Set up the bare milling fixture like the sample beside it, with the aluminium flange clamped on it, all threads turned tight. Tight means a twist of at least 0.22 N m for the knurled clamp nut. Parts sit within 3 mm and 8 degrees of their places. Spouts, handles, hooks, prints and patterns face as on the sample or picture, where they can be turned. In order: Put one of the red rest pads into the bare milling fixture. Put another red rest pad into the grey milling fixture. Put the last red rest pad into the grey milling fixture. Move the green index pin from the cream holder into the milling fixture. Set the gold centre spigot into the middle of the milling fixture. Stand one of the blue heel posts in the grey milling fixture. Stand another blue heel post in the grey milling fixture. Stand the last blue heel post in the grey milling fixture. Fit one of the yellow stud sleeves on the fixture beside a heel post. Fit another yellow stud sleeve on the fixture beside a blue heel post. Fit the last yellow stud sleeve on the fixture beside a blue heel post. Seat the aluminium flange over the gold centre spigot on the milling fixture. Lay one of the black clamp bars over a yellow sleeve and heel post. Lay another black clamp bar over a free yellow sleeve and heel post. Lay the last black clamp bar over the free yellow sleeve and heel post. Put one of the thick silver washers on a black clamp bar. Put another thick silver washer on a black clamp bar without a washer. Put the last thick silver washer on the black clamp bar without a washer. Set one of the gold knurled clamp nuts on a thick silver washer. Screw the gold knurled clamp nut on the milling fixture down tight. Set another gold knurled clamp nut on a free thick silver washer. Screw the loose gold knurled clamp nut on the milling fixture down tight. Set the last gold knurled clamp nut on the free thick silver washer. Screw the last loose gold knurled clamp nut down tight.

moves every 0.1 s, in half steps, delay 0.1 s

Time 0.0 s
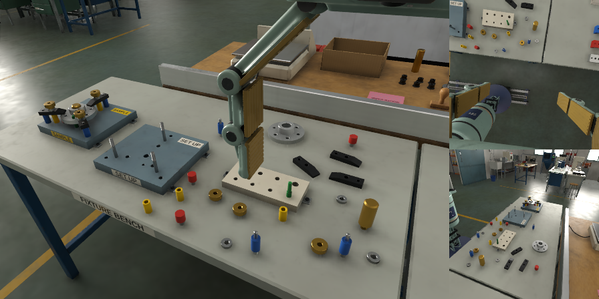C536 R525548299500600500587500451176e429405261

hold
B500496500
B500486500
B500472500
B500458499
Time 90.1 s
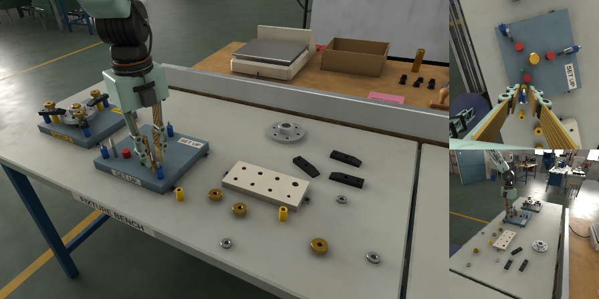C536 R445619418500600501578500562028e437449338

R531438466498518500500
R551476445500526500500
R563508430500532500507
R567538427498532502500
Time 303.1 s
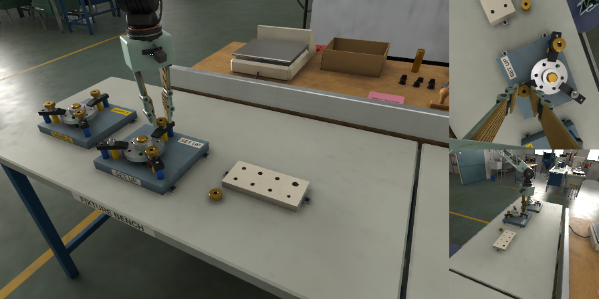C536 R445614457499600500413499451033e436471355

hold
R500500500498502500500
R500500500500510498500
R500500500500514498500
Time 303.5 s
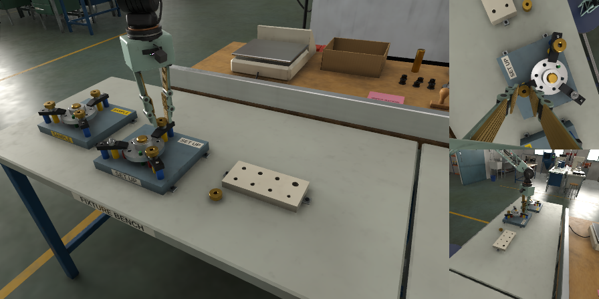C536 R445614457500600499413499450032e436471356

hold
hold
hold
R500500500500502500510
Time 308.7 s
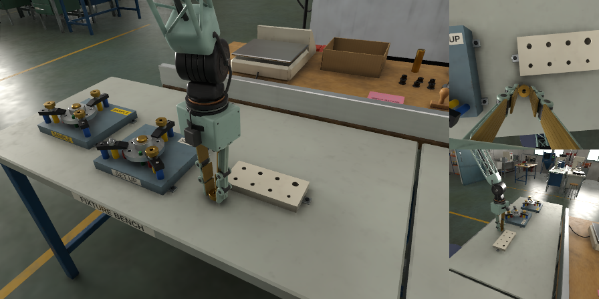C536 R487635398500600500574500433032e465453336

R492438503500486500500
R482420510500472500500
R463414519498458500500
R443416530498446500500
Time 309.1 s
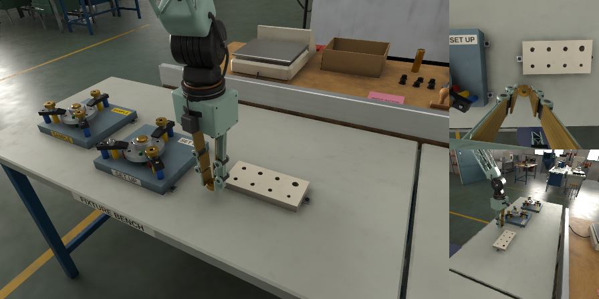C536 R485625399500600501580500441032e462446330

R425430542498436500500
R412440546498430502500
R406452549500426502500
R402462550502424502500
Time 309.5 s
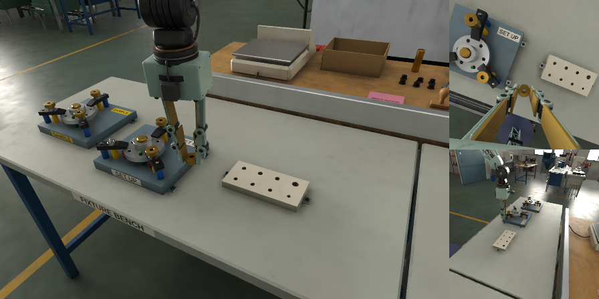C536 R471609406501600500598499480032e450440327

R401472552502422502500
R399476552502422502500
R401484552500422502500
R399488552502422502500
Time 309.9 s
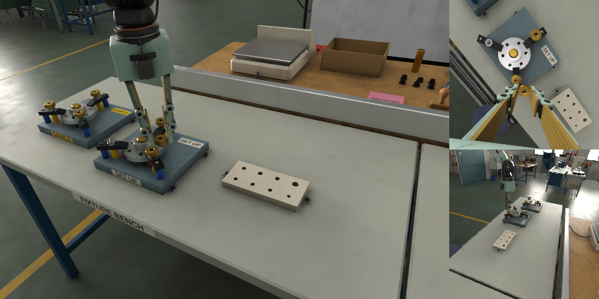C536 R451602417501600500594499535032e438440329

R399496552501422504500
R399498552501422504500
R401506552502424502500
R404514550502426502500
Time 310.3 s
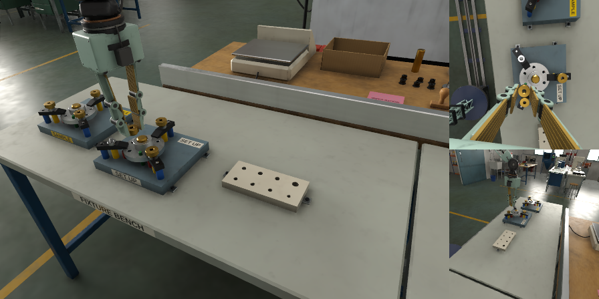C536 R430601427501600499561500579032e427444335

R417524542502436502500
R436532533502448502500
R463532519504470503500
R487526506504486503500
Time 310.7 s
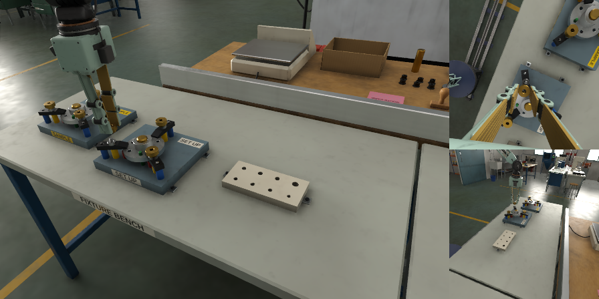C536 R413605437502600498519501598032e417452342

R500516500
hold
R502502500
hold
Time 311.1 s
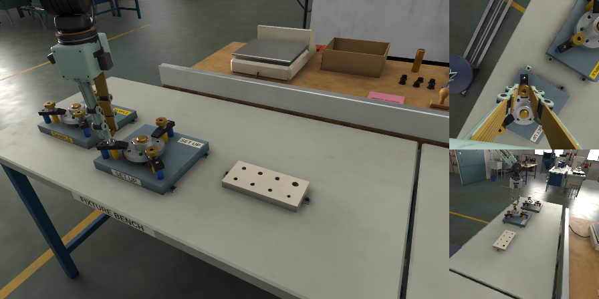C536 R411609437500600500512500599032e416453343

hold
hold
R500504498
R500510498
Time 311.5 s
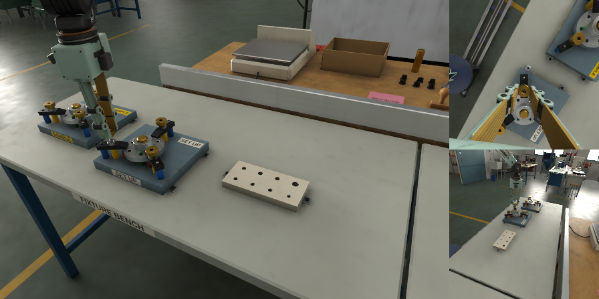C536 R411609438500600500513500599032e417454343

R500514500
R500514500
R500512500
R500510500
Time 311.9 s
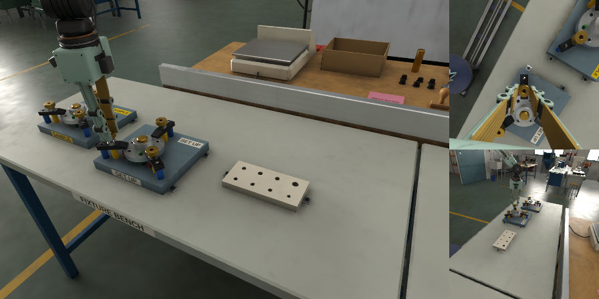C536 R411611437500600500513500599032e416455344

hold
hold
R500506500500534502500
R500506500500568502500
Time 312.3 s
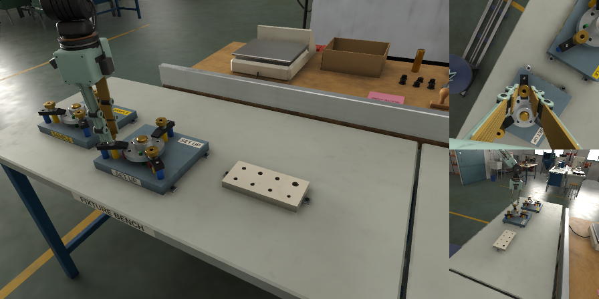C536 R411612437500600500514500599032e416455344

R500506500500586500500
R500506500500588500500
R500506500500588500500
R500506500500588500500
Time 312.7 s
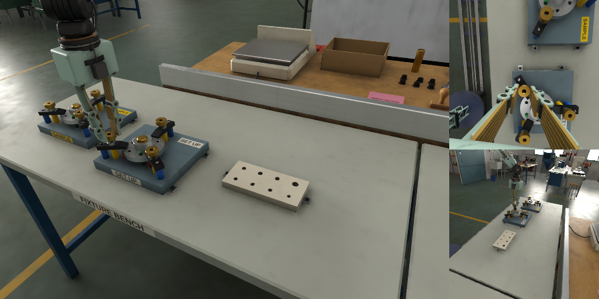C536 R411612437500600500567500574032e417455344

R500506500500588500500
R500506500500588500500
R500506500500588500500
R500504500500588500500
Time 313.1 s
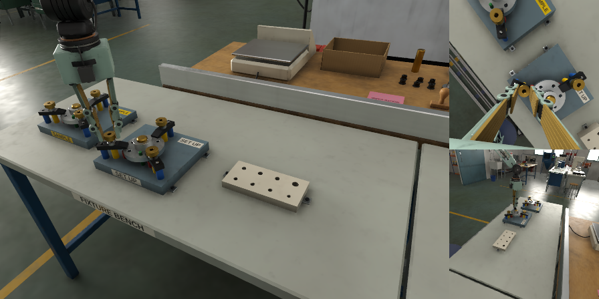C536 R411612437500600500598500521032e417455344

R502504500500586500500
R502504500500586500500
R502504500500588500500
R502504500500588500500
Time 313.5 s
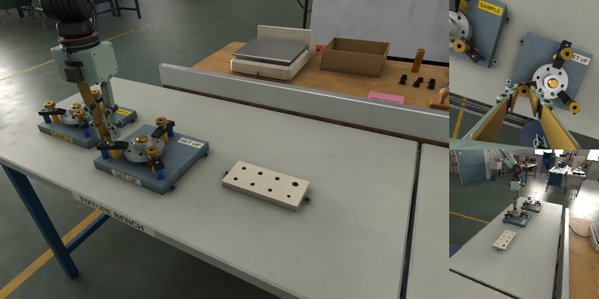C536 R411612437500600500592500461032e417455344

R502504500500588500500
R502504500500588500500
R502504500500588500500
R502504500500588500500
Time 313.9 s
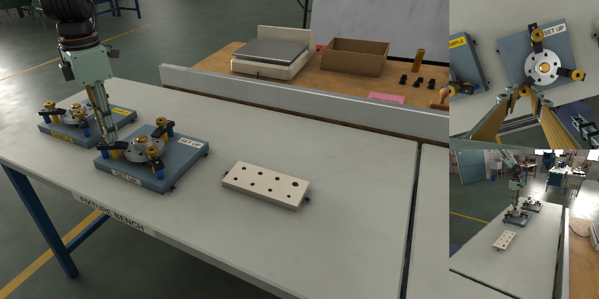C536 R411612437500600500552500415032e416455344

R502504500500586500500
R502504500500586500500
R502502500500588500500
R502502500500588500500
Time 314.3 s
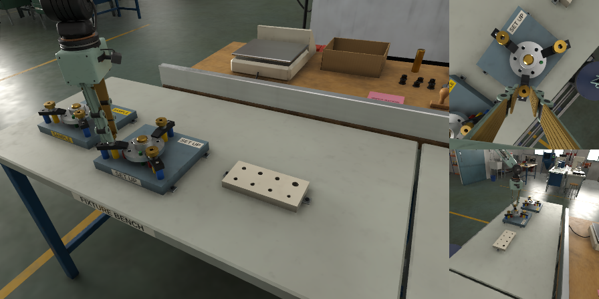C536 R411612437500600500494500400032e416455344

R502502500500588500500
R502502500500588500500
R502502500500588500500
R502502498500588500500
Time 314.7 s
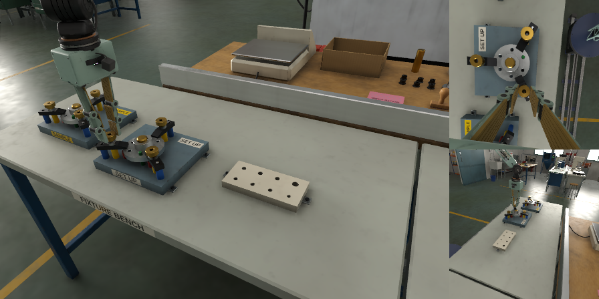C536 R411612437500600500437500422032e417455344

R502502498500586500500
R502502498500580500510
R502502498500552500509
R502502498500522500500
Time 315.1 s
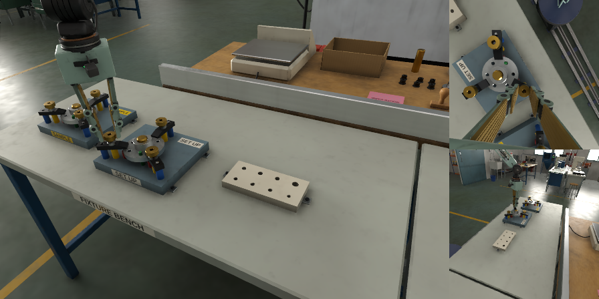C536 R411612437500600500405500469032e417455344

hold
hold
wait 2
R498500502500488500500
R498498502500470500500
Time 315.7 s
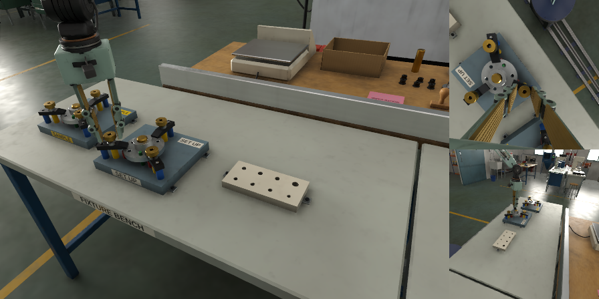C536 R412612437500600500404500473041e417455344

R498498502500446500500
R500498500500428500500
R500500500500418500500
R500500500500416500500
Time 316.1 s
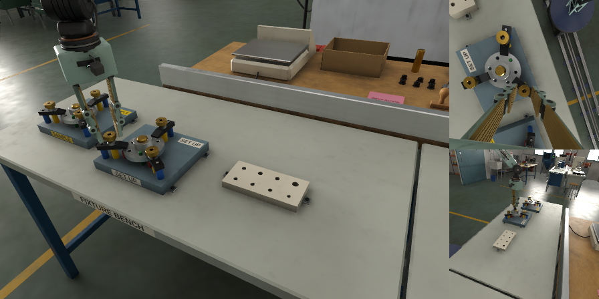C536 R411612437500600500418500442041e417455344

R500500500500416500500
R500500500500416500500
R500500500500416500500
R500500500500416500500
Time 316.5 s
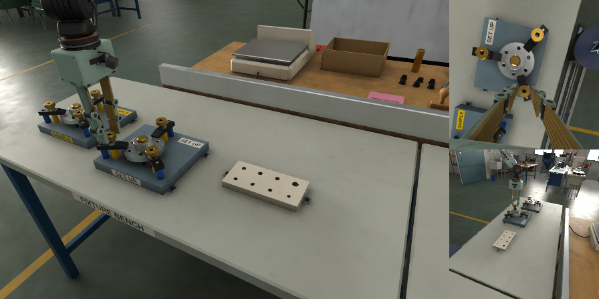C536 R411612438500600500466500406041e417455344

R500500500500416500500
R500500500500416500500
R500500500500416500500
R500500500500416500500
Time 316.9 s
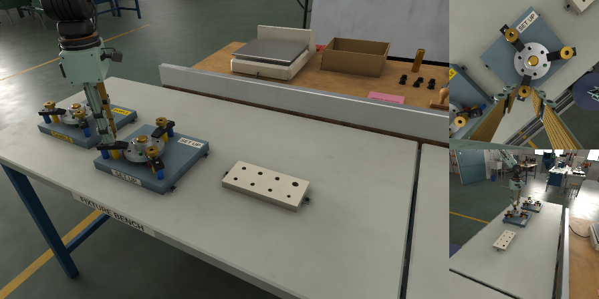C536 R411612438500600500525500403041e417455344

R500502500500416500500
R500502500500416500500
R500500500500416500500
R500498500500416500500
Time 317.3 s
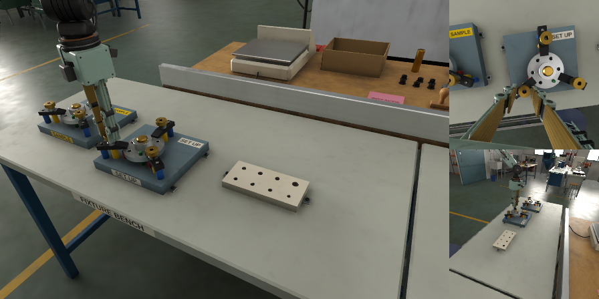C536 R411612438500600500576500434041e417455344

R500500500500416500500
R500500500500416500500
R500500500500416500500
R500500500500416500500
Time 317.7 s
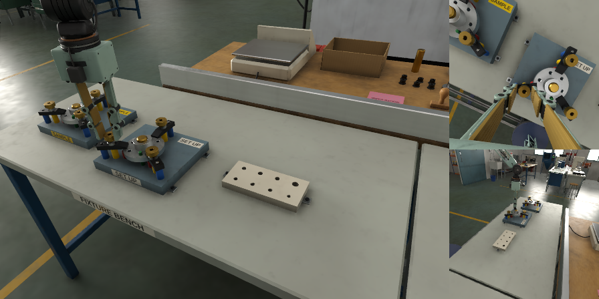C536 R411612438500600500599500489041e417455344

R500500500500416500500
R500500500500416500500
R500500500500416500500
R500500500500416500500
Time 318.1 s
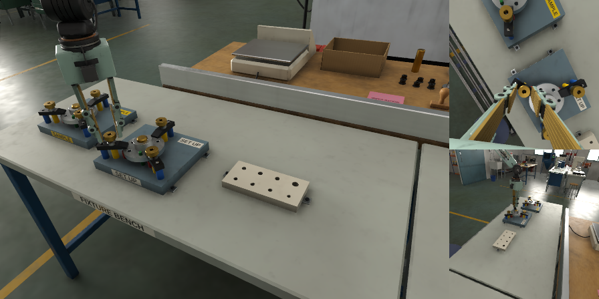C536 R411612437500600500588500547041e417455344

R500500500500416500500
R500500498500416500500
R500500500500416500500
R500502500500416500500
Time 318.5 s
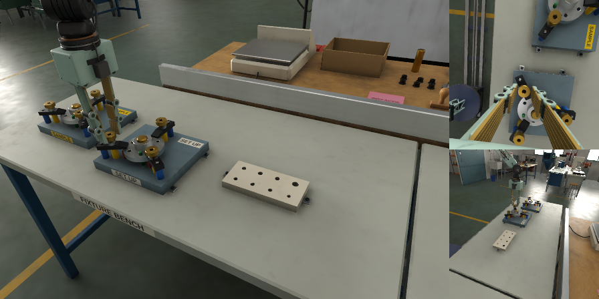C536 R411612437500600500546500589041e417455344

R500500500500416500500
R500500500500416500500
R500500500500416500500
R500500500500416500500
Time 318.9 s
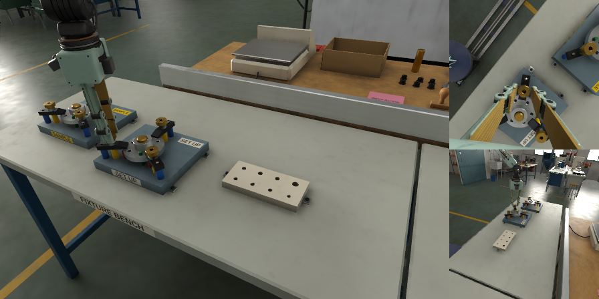C536 R411612437500600500487500599041e417455344

R500500500500416500500
R500500500500416500500
R500500500500416500500
R500500500500416500500
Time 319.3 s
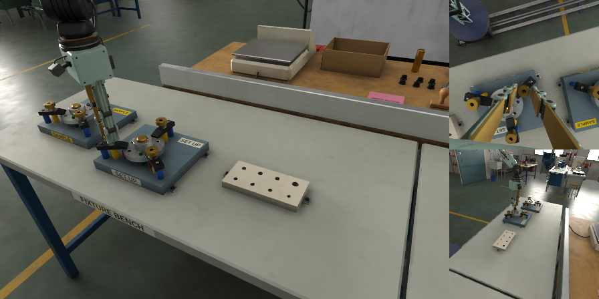C536 R411612437500600500433500574041e416455344

R500500500500416500500
R500500500500422500500
R500500500500448500500
hold
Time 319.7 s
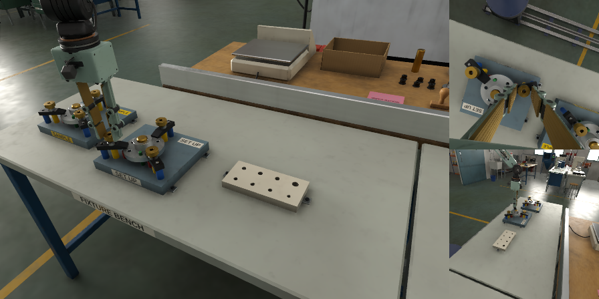C536 R411612437500600500403500524041e416455344

hold
R500500500500502500478
hold
hold
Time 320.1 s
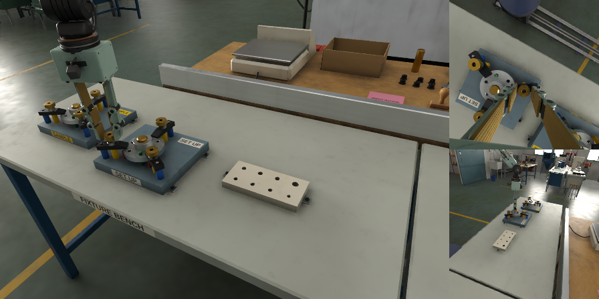C536 R411612437500600500401500516041e416455344

hold
hold
hold
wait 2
R500500500500534500500
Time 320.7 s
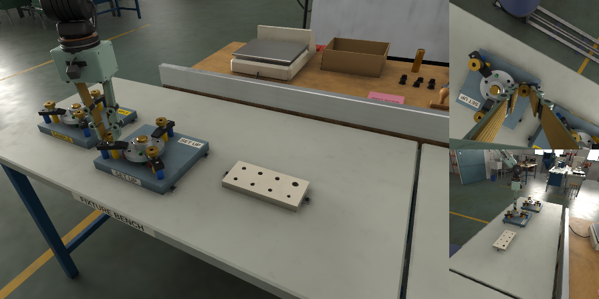C536 R411612437500600500401500516032e416455344

R500500500500568500500
R500500500500586500500
R500500500500586500500
R500500500500586500500
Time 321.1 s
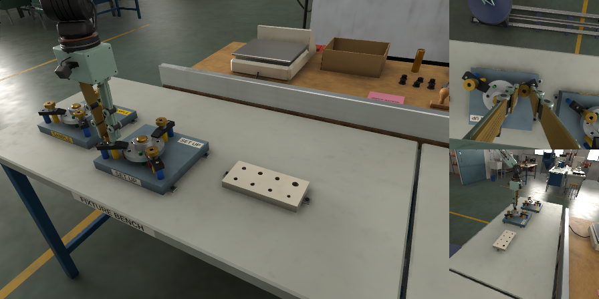C536 R411612437500600500419500558032e416455344

R498500500500586500500
R498500500500586500500
R498500500500586500500
R500500500500586500500
